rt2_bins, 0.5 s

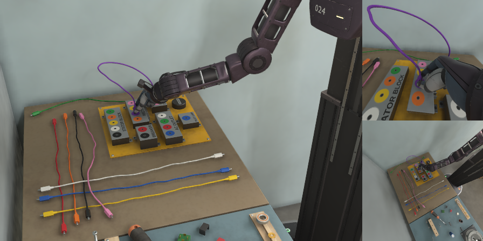R 427 -472 40, 54 -29 -79, -49 -87 -2, 0, tips 11 32 103, 15 49 106, 6 38 52, -9 36 46, -19 36 42. Base. Camera 953 707 829, -43 -72 -55, -86 52 -1

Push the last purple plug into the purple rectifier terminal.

0 127 127 128 128 128 175 255 128 128 128 128 128 128 128 128 128 128 128 128 128 128 128 128 128 128
